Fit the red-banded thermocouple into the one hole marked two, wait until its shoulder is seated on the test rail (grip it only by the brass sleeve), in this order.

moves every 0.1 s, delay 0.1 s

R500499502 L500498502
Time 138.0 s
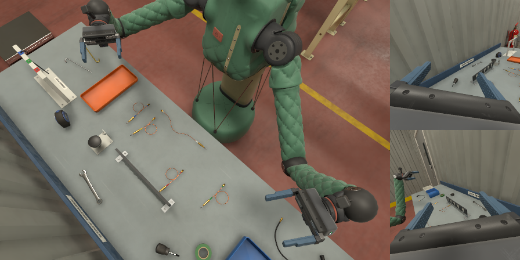C566 R419659389519507402402494481110e390749524 L552657256402507483487538592110e622765319

R500497502 L500496502
R500493502e501496497 L500492502e498495500
R500488501e501491498 L500487502e498489500
R501483502e501485499 L500482502e498484501
R501478502e501482498 L500478502e499480499
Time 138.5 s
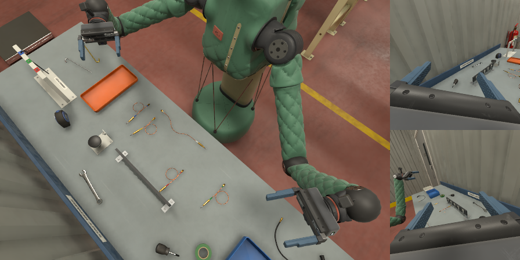C566 R419656389519507402402494481110e390747524 L552653256402507483487537592110e622762319

R500474502e499478496 L501473502e499476498
R500473501e499477495 L501471501e499475497
R500475502e499479496 L500474501e498477498
R500478502e501482498 L499479502e498481500
R500479502e501482498 L499479502e498481501
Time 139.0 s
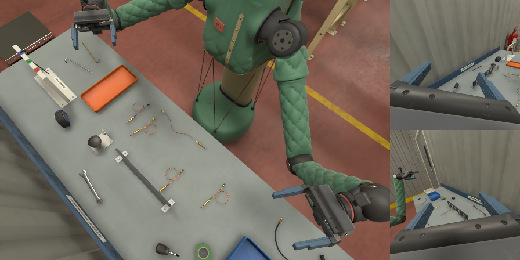C566 R419643389519507402402494481110e390735523 L552640256402507483487537592110e622749318

R500478502e501481498 L500477502e498479500
R500477502e500480497 L501476502e498479499
R500479502e501482497 L500479502e498481500
R500478502e501481497 L500478502e498480500
R500478502e501480498 L500477502e498479500
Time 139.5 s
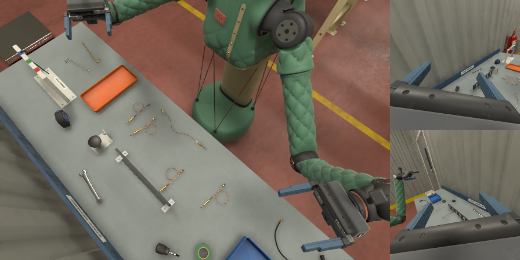C566 R419632389519507402402494481110e390724523 L552629256402507483487537592110e622738318

R500478502e501480498 L500477502e498479500
R500477502e500481497 L500477502e498479499
R500478502e500481497 L500478502e498480499
R500480501e501483498 L500479502e498481500
R500479502e501482498 L500478502e498480500
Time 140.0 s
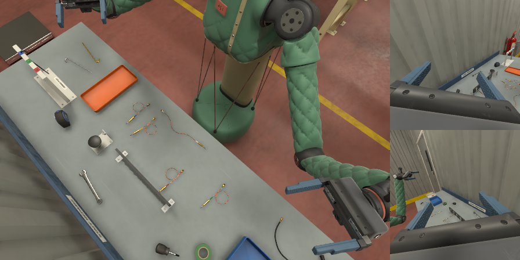C566 R419620389519507402402494481110e389712523 L552618256402507483487537592110e622727318

R500479502e501482497 L500478502e498480500
R500479502e501482498 L500478502e498480500
R500482502e502484499 L500481502e498482502
R500487502e503488500 L500486502e497487503
R500493502e502495499 Le497494502
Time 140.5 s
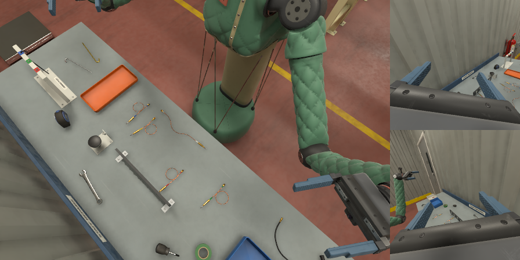C566 R419610389519507402402494481110e390701523 L552608256402507483487537592110e622716319

hold
L500497501
hold
hold
R501499502
R501502496501500498500
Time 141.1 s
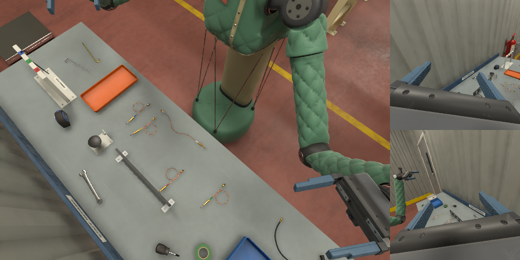C566 R419609389519507402402494481110e390700524 L552607256402507483487537592110e622715319

R502506488503499495500
R503513476505498492500
R505520466507498489500
R508525460510499487500
R510527458511499487497 L501498502
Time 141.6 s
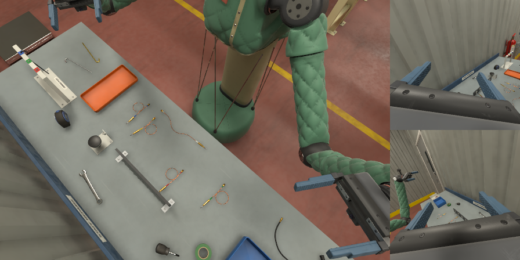C566 R420616378522512403403507478110e391702514 L552607256402507483487537592110e622715319

R514527458511499488500
R516527460511499489489
R518528460512499489500
R519528462512500490492 L500497503
R521528464512500491500
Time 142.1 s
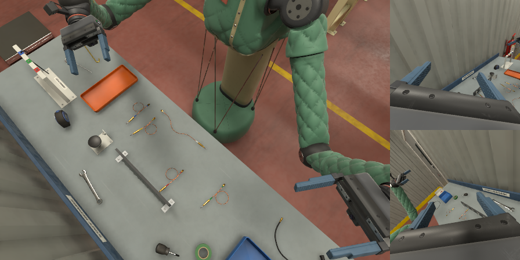C566 R428632354529527408408533481099e393704493 L552607256402507483487537592110e622715319

R522528465512500493493
R524530465513501493500
R525530467513502494492 L500498502
R527532468513502494500
R527532469513502495492
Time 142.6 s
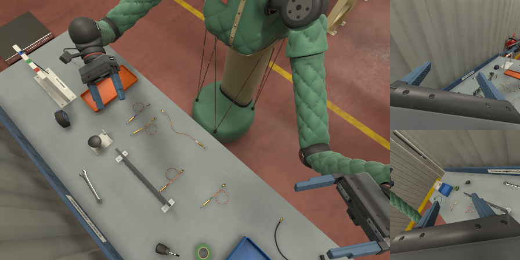C566 R441649334533543416414550492076e398705473 L552607256402507483487537592110e622714319

R527532471513502496500
R527532473513503497492
R529535475513504498500e520503465
R528536476513504499492
R527537477513505500500
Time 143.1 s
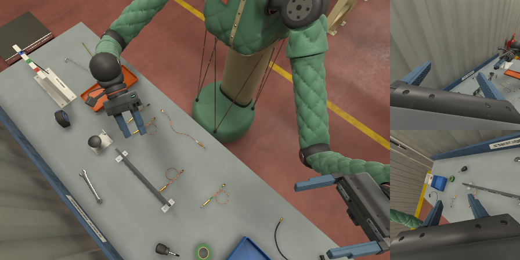C566 R454666318533559426417556507060e407706455 L552607256402507483487537592110e622714319

R527538478513506502493
R526540480513507503500
R524541481513507503495
R523543483513508505500
R520543485513510507500
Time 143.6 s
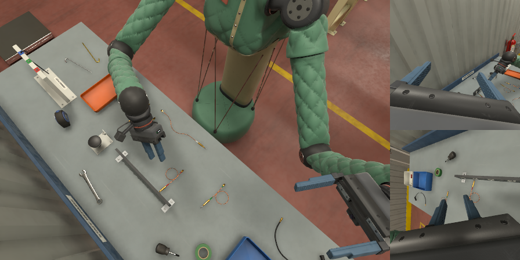C566 R471690304524578442419549532040e416706440 L552607256402507483487537592110e622714319

R515544486512511508500
R510542488510511509500e523500474
R505540490509512511500e522500476
R500536491508512512500
R495531492506512513500e512490480
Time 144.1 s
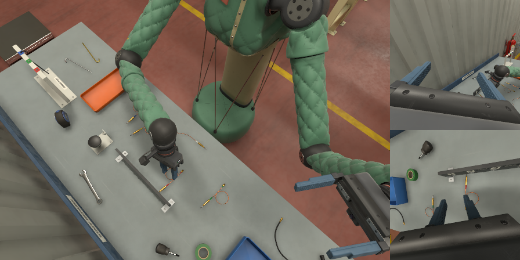C566 R478715296500590457422526556040e427706428 L552607256402507483487537592110e622714319

R492529493504512514500e503479480
R487524494502512514500e497471480
R485516495501510512500e498472482
R488510497501507509500e501479485
R492505499500505506500e502485488
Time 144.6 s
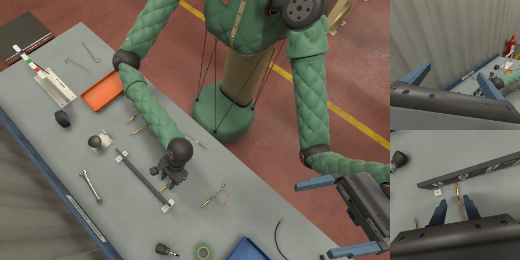C566 R472730291469589467432504574040e427695419 L552607256402507483487537592110e622714319

R495501500e503492492
R499499501
hold
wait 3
R501497502
hold
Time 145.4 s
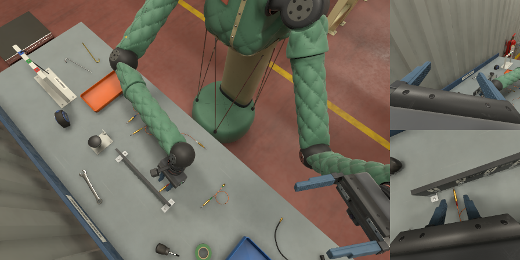C566 R470732291463588469435500576040e426691417 L552607256402507483487537592110e622714319

R500497502
hold
hold
hold
R499503501500500500482
R498509499
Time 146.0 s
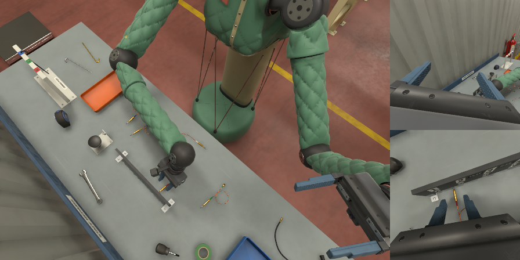C566 R470732291463588469435500576040e426691417 L552607256402507483487537592110e622714319

R498513498
R497515498
R497513499
R498509500500500500500
R498507500
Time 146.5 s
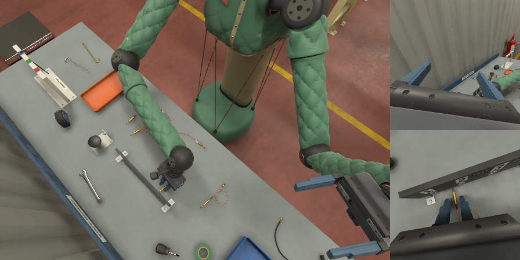C566 R469739289463588469435500576022e428694418 L552607256402507483487537592110e622714319

R498505500
R499502501
hold
R500498501500500500478
hold
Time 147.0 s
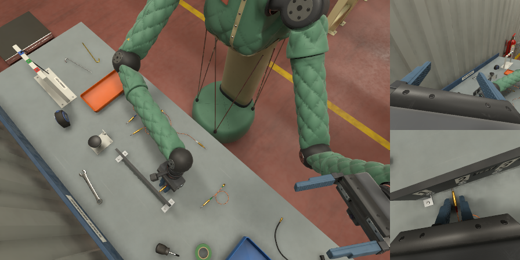C566 R468742289463588469436500576022e428695418 L552607256402507483487537592110e622714319

hold
hold
hold
hold
R505497506
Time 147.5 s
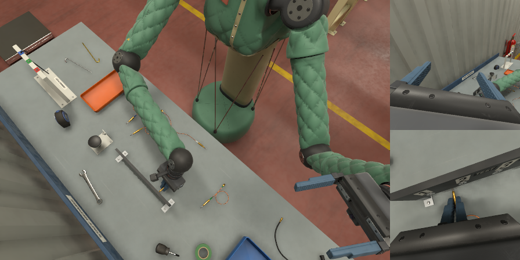C566 R468742289463588469436500576006e428695418 L552607256402507483487537592110e622714319

R509494511e498493497
R509489512e493483495
R507482511500499500500e493483496
R500479514500496499500
R491479516500493499500
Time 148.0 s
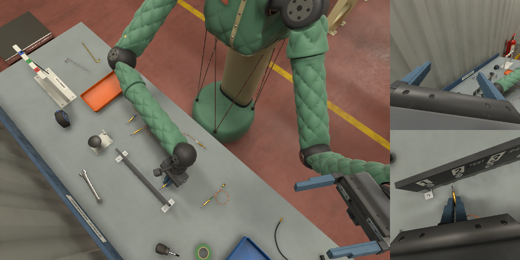C566 R472738293463588469435500576006e424690418 L552607256402507483487537592110e622714319

R487485511500493500500
R489491504500495500500 L499498502
R494496501
L501499501
hold
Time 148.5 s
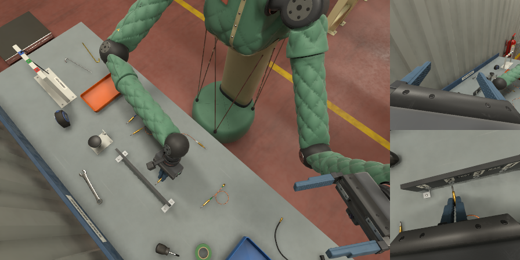C566 R467732297467588465428500569006e417686423 L552607256402507483487537592110e622714319

hold
hold
hold
R499498501
R498499499
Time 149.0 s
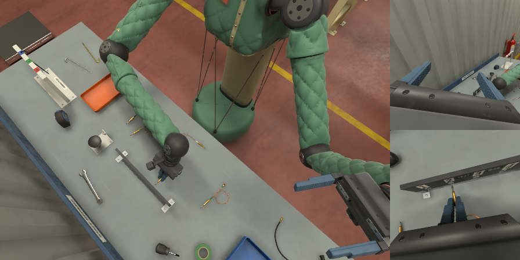C566 R467732297467588465428500570006e417686423 L552607256402507483487537592110e622714319

R497499498
R497498497501500500500 L500498502
R497498498
R497498498
R497498498
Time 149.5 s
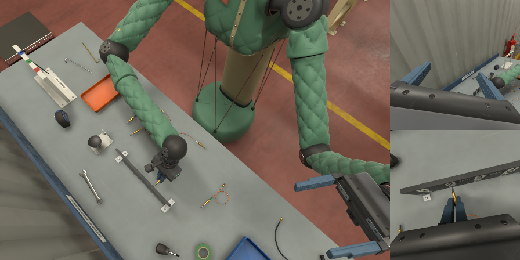C566 R465732295467588466428500570006e417686422 L552607256402507483487537592110e622714319

R497498498
R497498498
R497498498
R497498498
R497498498
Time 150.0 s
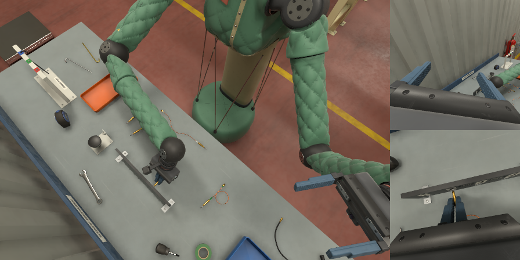C566 R464732293467588466428500570006e418685421 L552607256402507483487537592110e622714319

R497498498
R497498498
R496498498
R496498498
R496498498
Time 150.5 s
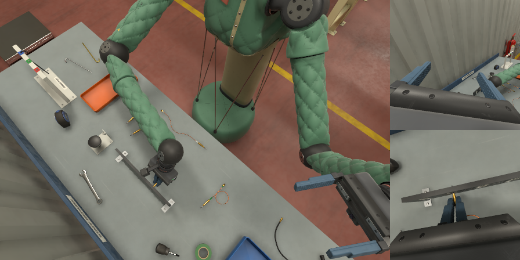C566 R462732292467588467428500570007e418685421 L552607256402507483487537592110e622714319

R496498497
R496498497
R496498498
R497498498
R496498498
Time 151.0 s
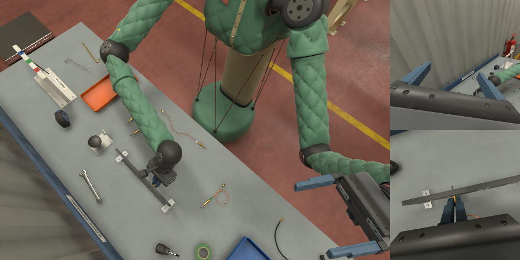C566 R461732291467589467428499570007e418684420 L552607256402507483487537592110e622714319

R500498501499500500500
hold
hold
hold
hold
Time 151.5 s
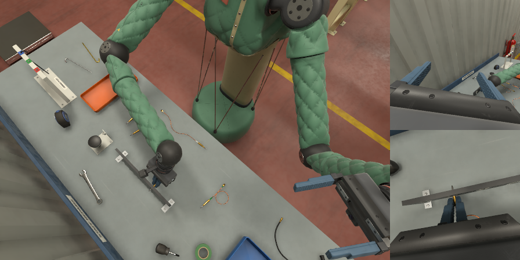C566 R461732291468589467428500570007e418685421 L552607256402507483487537592110e622714319

hold
R500498502499499501500 L500498502
hold
R501498502
hold
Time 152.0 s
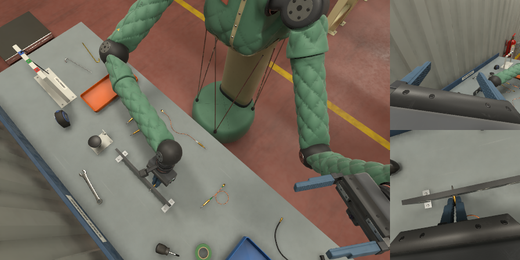C566 R461732291467588466428500569007e418685421 L552607256402507483487537592110e622714319

hold
hold
R500498502500500499517
hold
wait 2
R500498501500500500510
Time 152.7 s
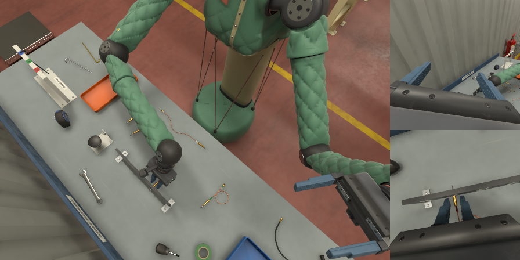C566 R462732291468588466428500569024e418685421 L552607256402507483487537592110e622714319

R502493503
R505487506500500500509
R508479509
R511472513500500500510
R514466516
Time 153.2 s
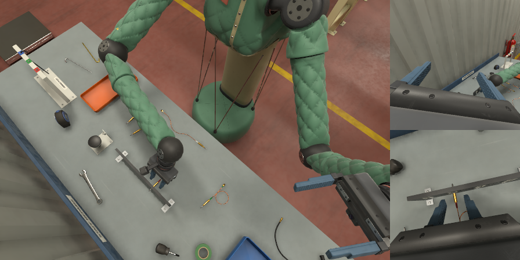C566 R463727293468588466428500569043e417683421 L552607256402507483487537592110e622714319

R517464519500501500509
R517466519
R515470517500500500508
R511478513
R508486509
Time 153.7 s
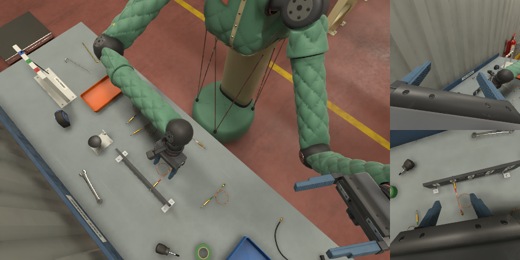C566 R472710302467588466428500569070e414678421 L552607256402507483487537592110e622714319

R504493506
hold
hold
R500498501
hold
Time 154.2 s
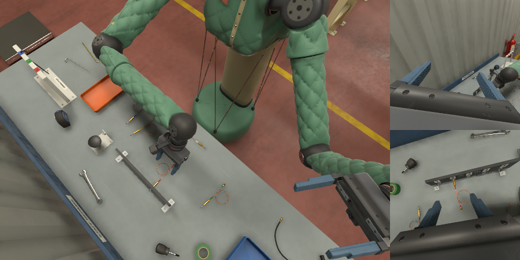C566 R474707304468588466428500569070e414677421 L552607256402507483487537592110e622714319

hold
hold
hold
hold
hold
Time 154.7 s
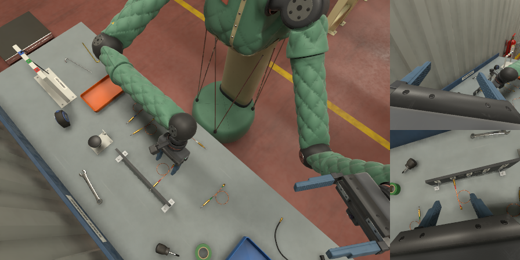C566 R474706304468588466428500569070e414677421 L552607256402507483487537592110e622714319

hold
hold
hold
hold
hold
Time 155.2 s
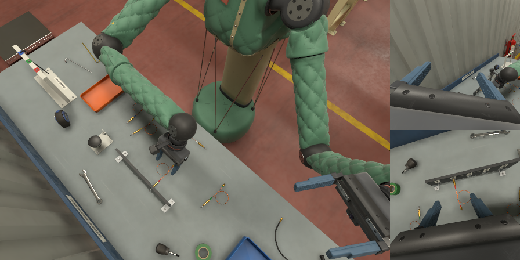C566 R474706304468588466428500569070e414677421 L552607256402507483487537592110e622714319

hold
hold
hold
hold
hold
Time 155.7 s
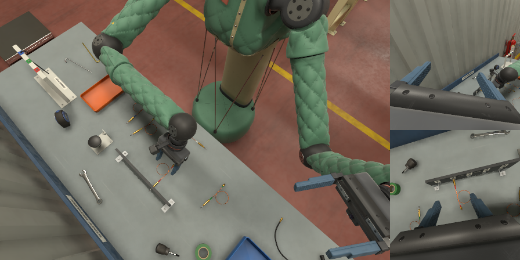C566 R474706304468588466428500569070e414677421 L552607256402507483487537592110e622714319

done
